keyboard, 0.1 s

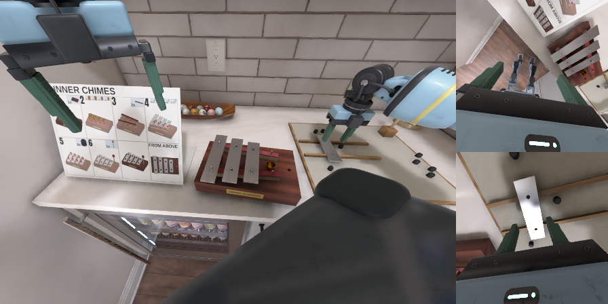R 394 362 435, -1 100 0, 100 1 -7, 56. L -167 121 211, 0 100 0, 86 0 51, 110. Base. Camera 439, 0 71 71, 100 0 0

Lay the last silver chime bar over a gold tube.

-
